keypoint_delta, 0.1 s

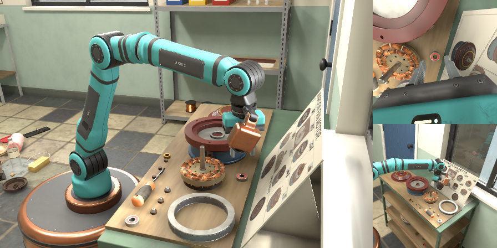R 144 525 944, 0 100 1, 99 0 11, 46. Base. Camera 620, -1 41 91, 100 4 0

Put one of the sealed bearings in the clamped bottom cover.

R500526484500500501501500494 B500500500
